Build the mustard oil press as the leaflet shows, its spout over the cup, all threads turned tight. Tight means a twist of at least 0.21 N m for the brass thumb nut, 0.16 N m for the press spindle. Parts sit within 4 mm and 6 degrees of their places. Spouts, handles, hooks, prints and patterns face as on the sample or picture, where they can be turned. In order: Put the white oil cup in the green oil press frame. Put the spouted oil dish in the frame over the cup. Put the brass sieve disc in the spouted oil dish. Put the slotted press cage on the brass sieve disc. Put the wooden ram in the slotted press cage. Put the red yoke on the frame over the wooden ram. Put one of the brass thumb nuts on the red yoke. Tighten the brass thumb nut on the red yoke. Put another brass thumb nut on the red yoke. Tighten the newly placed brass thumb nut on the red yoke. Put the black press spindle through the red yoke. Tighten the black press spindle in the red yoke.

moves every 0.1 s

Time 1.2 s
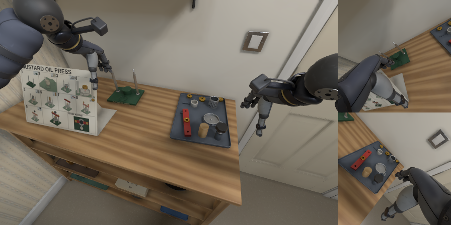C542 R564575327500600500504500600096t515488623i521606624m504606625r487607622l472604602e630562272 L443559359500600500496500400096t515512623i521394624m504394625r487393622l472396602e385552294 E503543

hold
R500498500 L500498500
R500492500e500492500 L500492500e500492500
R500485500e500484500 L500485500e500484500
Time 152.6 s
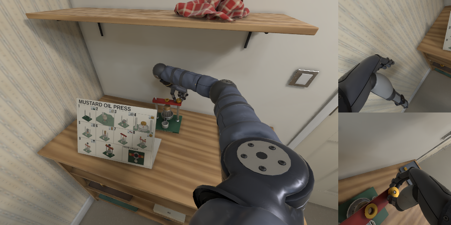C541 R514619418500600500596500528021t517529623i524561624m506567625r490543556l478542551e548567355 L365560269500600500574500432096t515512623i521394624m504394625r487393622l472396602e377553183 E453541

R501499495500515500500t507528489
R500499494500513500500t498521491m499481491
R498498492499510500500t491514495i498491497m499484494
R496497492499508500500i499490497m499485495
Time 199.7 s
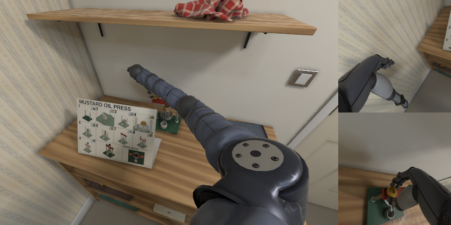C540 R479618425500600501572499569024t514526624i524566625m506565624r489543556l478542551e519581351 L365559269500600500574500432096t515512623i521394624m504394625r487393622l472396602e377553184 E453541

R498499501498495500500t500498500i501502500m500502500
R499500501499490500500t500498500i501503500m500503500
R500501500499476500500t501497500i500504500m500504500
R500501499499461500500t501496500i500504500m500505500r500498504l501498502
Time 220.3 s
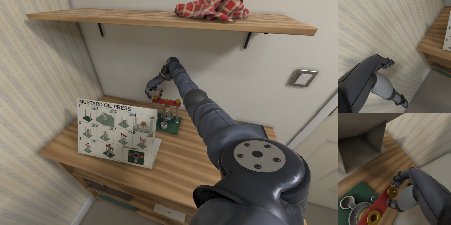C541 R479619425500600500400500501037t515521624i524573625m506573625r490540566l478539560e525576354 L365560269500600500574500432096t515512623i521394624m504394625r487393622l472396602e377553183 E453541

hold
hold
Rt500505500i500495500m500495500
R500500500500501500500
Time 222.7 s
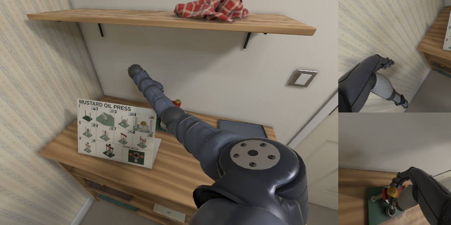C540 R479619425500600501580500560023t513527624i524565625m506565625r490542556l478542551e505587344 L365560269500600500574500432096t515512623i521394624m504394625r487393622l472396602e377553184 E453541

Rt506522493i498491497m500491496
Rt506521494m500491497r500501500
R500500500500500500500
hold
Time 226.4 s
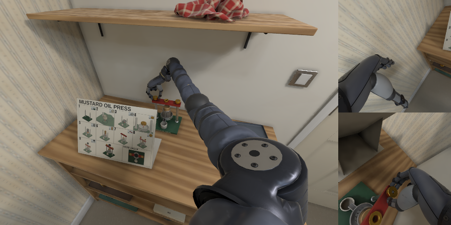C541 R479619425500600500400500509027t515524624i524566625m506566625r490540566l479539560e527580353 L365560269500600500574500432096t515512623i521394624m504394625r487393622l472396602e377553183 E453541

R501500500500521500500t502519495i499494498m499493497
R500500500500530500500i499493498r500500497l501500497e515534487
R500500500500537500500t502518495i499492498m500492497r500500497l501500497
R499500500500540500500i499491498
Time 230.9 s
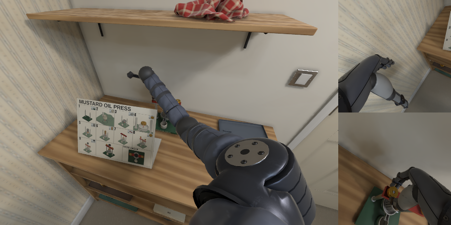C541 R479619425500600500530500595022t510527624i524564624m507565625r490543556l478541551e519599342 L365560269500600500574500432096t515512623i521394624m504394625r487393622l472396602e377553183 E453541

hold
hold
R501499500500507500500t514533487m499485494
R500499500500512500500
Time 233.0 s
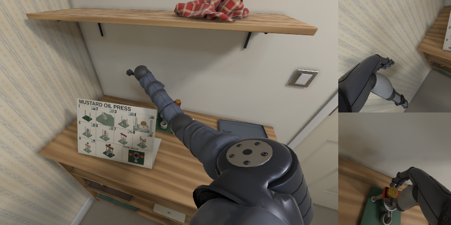C541 R479619425500600500550500586026t511524624i525564625m506566626r490543556l478541551e514596342 L365560269500600500574500432096t515512623i521394624m504394625r487393622l472396602e377553183 E453541

R501490499500500500500t501498500i500504500m500504500
R505484498500497500500t502495500i500507500m500506500r500499502l500499501
R518484495500489500500t502495500r501497503l501497503
R534487491500480500500t502498500i499504501r500498506l501498505
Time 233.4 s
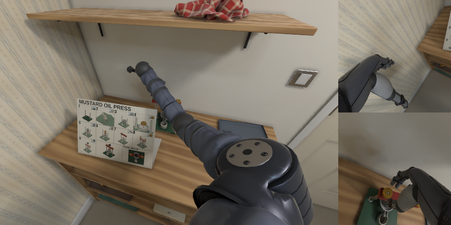C541 R481614425500600500547500588035t513521624i525570625m506571626r490542557l478541552e517597343 L365560269500600500574500432096t515512623i521394624m504394625r487393622l472396602e377553183 E453541

R547492487499473501500r500499504
R553495485499470501500t501501500l500500502
R552499485500470500500r500500502l500500504
R546501487500473500500r500500502l500501503
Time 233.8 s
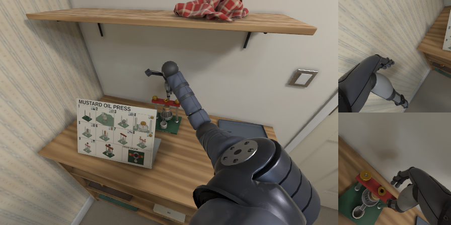C541 R500611419500600500510500599038t514520624i524573626m506573625r490540562l478539556e542606339 L365560269500600500574500432096t515512623i521394624m504394625r487393622l472396602e377553183 E453541

R533504490500481500500r500500502l501500502
R520506494500490500500r500500502l501500501
R509505497r500500502
R503502499499499500500r500500502
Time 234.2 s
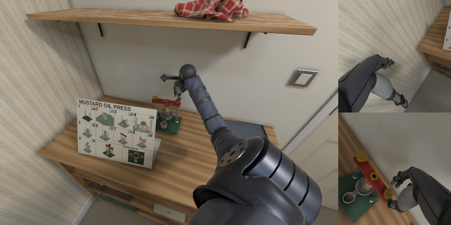C541 R513613415500600501486499599038t515520624i524573626m506573625r490540565l479539559e553608335 L365560269500600500574500432096t515512623i521394624m504394625r487393622l472396602e377553183 E453541

hold
hold
R500506500500498500500
R500513500500496500500
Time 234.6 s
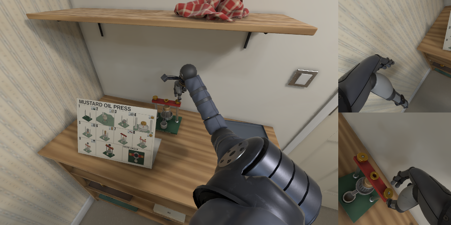C541 R513613415500600500485500599038t515520624i524573626m506573625r490540566l479539559e554608334 L365560269500600500574500432096t515512623i521394624m504394625r487393622l472396602e377553183 E453541

R500515500500496500500
R500513500
R499507500500499500500
hold
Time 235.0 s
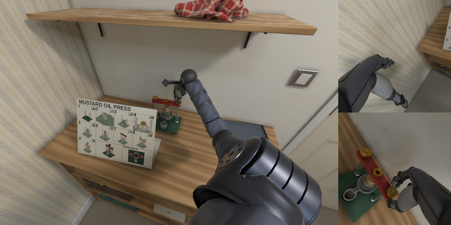C541 R513619415500600500480500598038t515520624i524573626m506573625r490540566l479539559e554610332 L365560269500600500574500432096t515512623i521394624m504394625r487393622l472396602e377553183 E453541

R500500500
hold
Rt500504500i500495500m500495500
Rt500505500i500494500
Ri500494500m500495500
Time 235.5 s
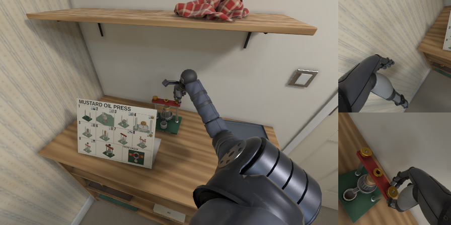C541 R513619416500600500480500598033t515522624i524570626m506570626r490540566l479539559e554610333 L365560269500600500574500432096t515512623i521394624m504394625r487393622l472396602e377553183 E453541

R500500500500501500500t500504500i500494500m500495500
Rt500499500i500494500m500495500
R500500500500501500500i500499500m500495500
R500500500500502500500t500502500i499497499m500499500
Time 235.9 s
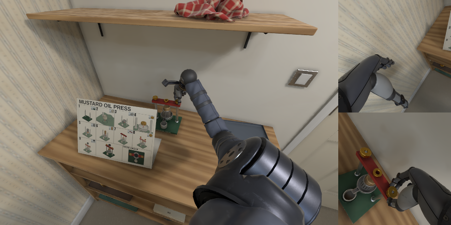C541 R513619416500600500481500598027t515523625i524565626m506565626r490540566l479539559e554610333 L365560269500600500574500432096t515512623i521394624m504394625r487393622l472396602e377553183 E453541

R500500499500507500500t502516496i499491497m500495497r500500499l500500499
R500499499500513500500t503528492i498486496m500490495r500500497l500500497
R500499499500515500500t503525492m500489495
R500499500500514500500i497486496r500500497l501501497
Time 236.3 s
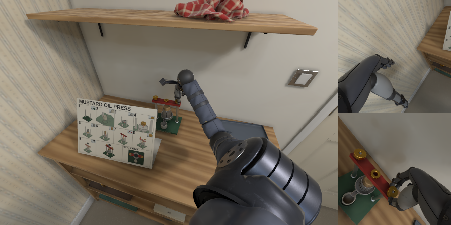C541 R513619415500600500497500600023t512526624i525564626m506564625r490540563l479539557e552611333 L365560269500600500574500432096t515512623i521394624m504394625r487393622l472396602e377553183 E453541

R500499500500511500500t506527491i497485495m499487495r500500497l501501498
R500499500500507500500t508530489i497484494m499485493l501501498
Rt510533487i497483493m499484492r500500497l500500498
Rl500500498
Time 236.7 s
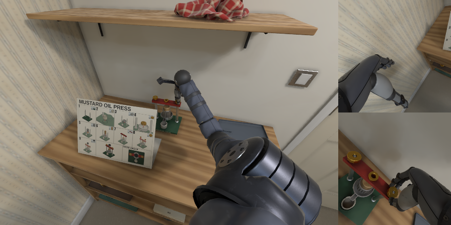C541 R513619416500600500507500600022t511526624i525563625m507564625r490540560l479540554e549611333 L365560269500600500574500432096t515512623i521394624m504394625r487393622l472396602e377553183 E453541

R501499500500501500500t511533487r500501497l500500498
Rm499484493l500501498
hold
R500499500500505500500t511533487i496483494r500501499l500501499
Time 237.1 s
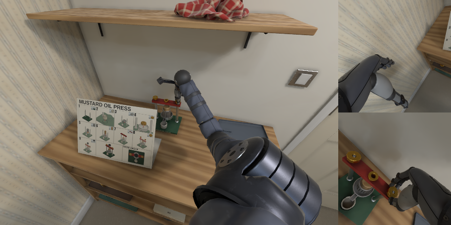C541 R513619416500600500508500600022t511526624i525563625m507564625r490541557l478541552e550611333 L365560269500600500574500432096t515512623i521394624m504394625r487393622l472396602e377553183 E453541

R500499500500509500500
R500499500500508500500
R500499500500505499500t512534487r499501499
hold
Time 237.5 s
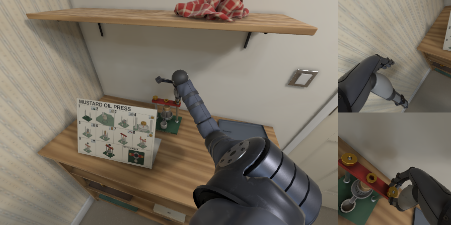C541 R513619416500600500517500598022t511526624i525563625m507564625r490542556l478541551e548611333 L365560269500600500574500432096t515512623i521394624m504394625r487393622l472396602e377553183 E453541

hold
Rt513534486i496482493r500501499
hold
hold
R500498499
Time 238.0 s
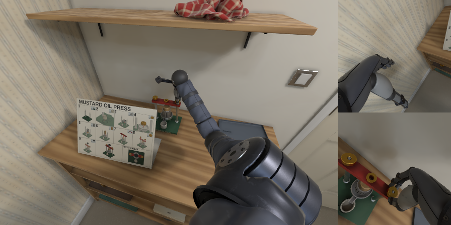C541 R513619416500600500517500598022t512526624i526563625m507564625r490543556l478541551e547611333 L365560269500600500574500432096t515512623i521394624m504394625r487393622l472396602e377553183 E453541

hold
Rt513534486
hold
hold
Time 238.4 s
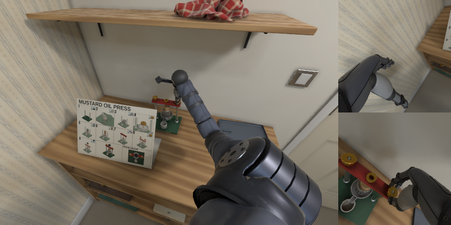C541 R513619415500600500517500598022t513527624i526563626m507564625r490543556l478541551e547611333 L365560269500600500574500432096t515512623i521394624m504394625r487393622l472396602e377553183 E453541

R500498500500507500500
R499498500500513500500t514534486i495481493
R499498499500515500500
R499498499500514500500
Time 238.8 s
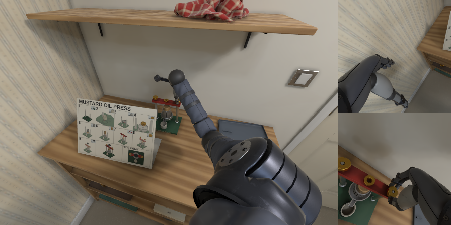C541 R513619415500600500533500594022t513526624i525563626m507564625r490543556l478541551e544611334 L365560269500600500574500432096t515512623i521394624m504394625r487393622l472396602e377553183 E453541

R499498500500513500500
R500498500500512500500
R500498499500510500500
R500499499500507500500
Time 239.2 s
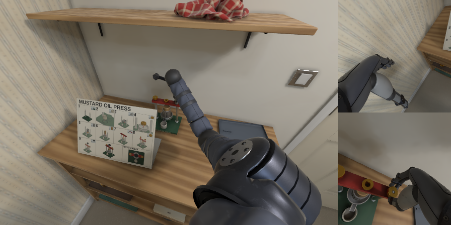C541 R513619415500600500546500589023t512526624i525563626m507565625r490543556l478541551e541610335 L365560269500600500574500432096t515512623i521394624m504394625r487393622l472396602e377553183 E453541

Rt516534485m498482491
hold
hold
R499498500t509518495i497490497m501492497
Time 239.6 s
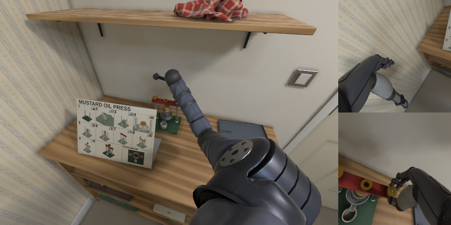C541 R513619415500600500547500588021t514526624i525564626m504562624r490543556l478541551e540610335 L365559269500600500574500432096t515512623i521394624m504394625r487393622l472396602e377553183 E453541

Rt498500500i500499500m502503502
R498497501t498499500i500501500m501505502
R498496500t499498500i500502500m501505501
R499491499t500497499i500503499m500505499
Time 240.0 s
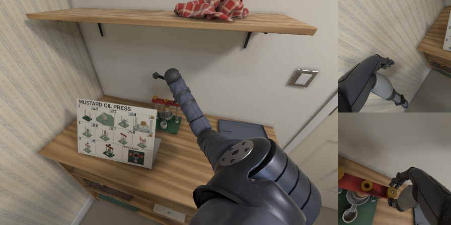C541 R513618415500600500548500588029t512523624i525566626m506567626r490543556l478541551e540610335 L365560269500600500574500432096t515512623i521394624m504394625r487393622l472396602e377553183 E453541

R501487498t501494499i500509499m500508499r500499502l500499502
R509489492500497500500t502487500i499515499m500515499r500497503l500499504
R518496485500493500500t502487501i499516500m500514500r500498506l500499503e524506491
R528505477500489500500t502492501i499510500r500499503l501499505
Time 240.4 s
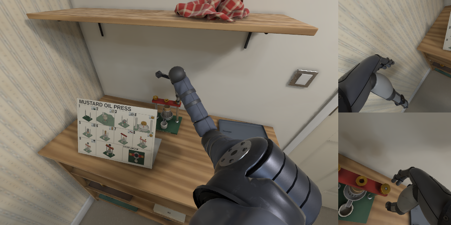C541 R518614411500600500542500591057t514511624i525582625m506582625r490540560l478540555e545610334 L365560269500600500574500432096t515512623i521394624m504394625r487393622l472396602e378553183 E453541

R535512472500485500500t501497500i499504500r500500502
R538518469500483500500r500500502l501499504
R537519469500483500500l500500502
R536521469499484500500r500500502
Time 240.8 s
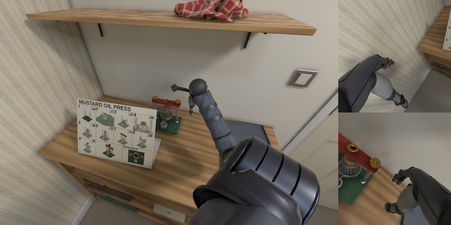C541 R533622398500600501519500598060t515509624i524584625m506584625r490540563l478539559e562618320 L365560269500600500574500432096t515512623i521394624m504394625r487393622l472396602e377553183 E453541

R535521470499484500500r500500502l500500501
R532522472500485500500r500500502
R528520476500487500500r500500502
R521517483500491500500
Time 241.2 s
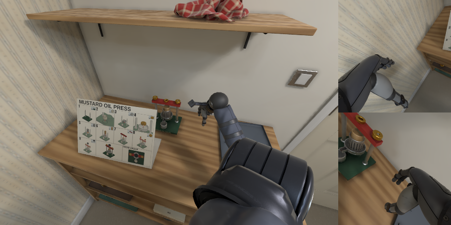C541 R546630387500600500498500600060t515509624i524584625m506584625r490540565l478539560e573623301 L365560269500600500574500432096t515512623i521394624m504394625r487393622l472396602e377553183 E453541

R513512490
R505507495
hold
hold
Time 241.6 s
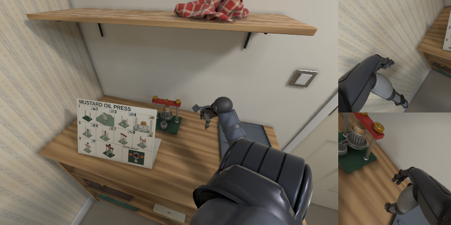C541 R549633385500600500496500600060t515509624i524584625m506584625r490540566l478539560e575624296 L365560269500600500574500432096t515512623i521394624m504394625r487393622l472396602e377553183 E453541

hold
R500500500500499500500 B500500499
B500500491
B500500477
R501500500 L501500501 B500500459
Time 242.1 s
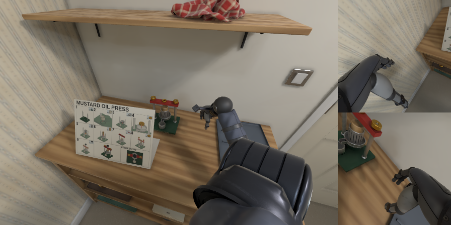C540 R549633386500600500495500600060t515509624i524584625m506584625r490540566l478539560e575624296 L365560269500600500574500432096t515512623i521394624m504394625r487393622l472396602e377553183 E453541

B500500445
R503501501500501500500 L502499503 B500500435
B499500430
R501500499 B499500430
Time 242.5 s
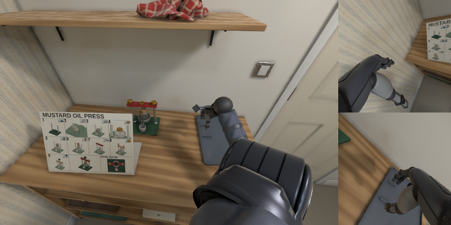C541 R549633385500600500496500600060t515509624i524584625m506584625r490540566l478539560e575624295 L365560269500600500574500432096t515512623i521394624m504394625r487393622l472396602e377553183 E453541

B500500434
R500499499 L500500499 B500500441
B500500453
B500500468
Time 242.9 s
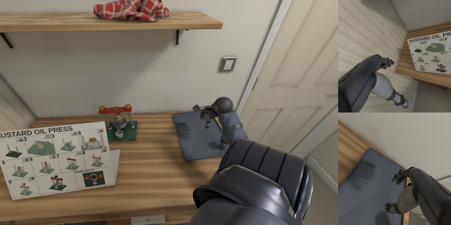C541 R549633385500600500496500600060t515509624i524584625m506584625r490540566l478539560e575624295 L365560269500600500574500432096t515512623i521394624m504394625r487393622l472396602e377553184 E453541

R499499500 L499500498 B500500485
R497499500 L499500496
hold
hold
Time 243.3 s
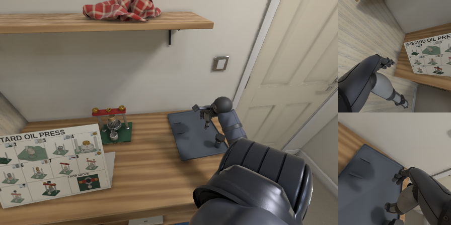C541 R548633386500600500496500600060t515509624i524584625m506584625r490540566l478539560e575624296 L365560269500600500574500432096t515512623i521394624m504394625r487393622l472396602e377553183 E453541

L500500501
hold
hold
hold
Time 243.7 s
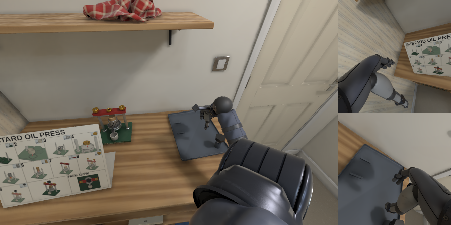C541 R548633386500600500496500600060t515509624i524584625m506584625r490540566l478539560e575624296 L365560269500600500574500432096t515512623i521394624m504394625r487393622l472396602e377553183 E453541

hold
R507500493500498500500
R516501486500496500500
R527501478500494500500
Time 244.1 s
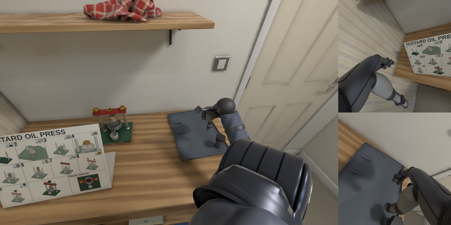C541 R552633383500600500493500600060t515509624i524584625m506584625r490540566l478539560e577623292 L365560269500600500574500432096t515512623i521394624m504394625r487393622l472396602e377553183 E453541

R534502473500492500500
R534503472500491500500
R530505474500492500500
R522506481500494500500
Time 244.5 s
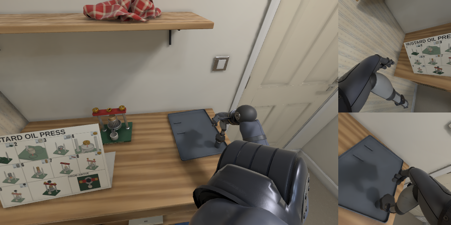C541 R565635372500600501482499598060t515509624i524584625m506584625r490540566l478539560e583622278 L365560269500600500574500432096t515512623i521394624m504394625r487393622l472396602e377553183 E453541

R513506489
R506504495499499500500
R502501499
hold
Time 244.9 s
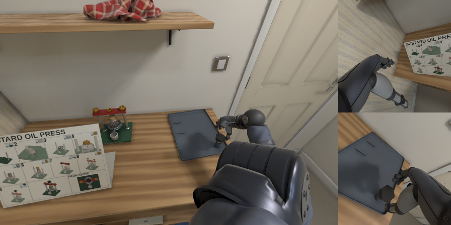C541 R569636369500600500479500598060t515509624i524584625m506584625r490540566l478539560e584621274 L365560269500600500574500432096t515512623i521394624m504394625r487393622l472396602e377553183 E453541

hold
hold
hold
R499501500
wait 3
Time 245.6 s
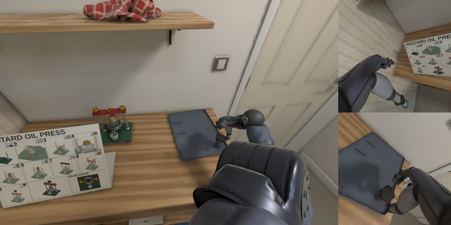C541 R569636369500600500479500598060t515509624i524584625m506584625r490540566l478539560e584621274 L365560269500600500574500432096t515512623i521394624m504394625r487393622l472396602e377553183 E453541

R500505501
R500510501
R501513501
R501514500
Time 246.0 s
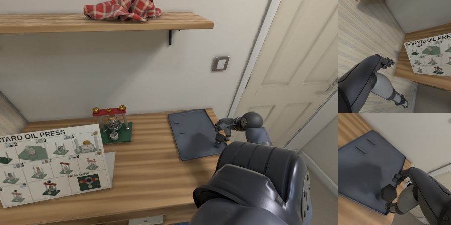C541 R569641369500600500479500598060t515509624i524584625m506584625r490540566l478539560e583622273 L365560269500600500574500432096t515512623i521394624m504394625r487393622l472396602e377553183 E453541

R500512501
R500510501
R500507501
R500505500
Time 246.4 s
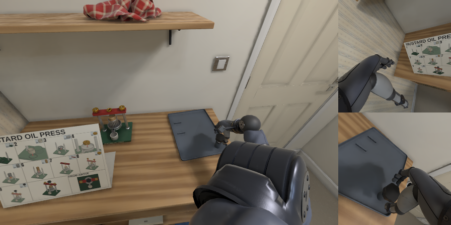C541 R569644370500600500479500598060t515509624i524584625m506584625r490540566l478539560e582623272 L365560269500600500574500432096t515512623i521394624m504394625r487393622l472396602e377553183 E453541

hold
R500501500
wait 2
Rt500505500i500496500m500496500
Ri500495500m500495500
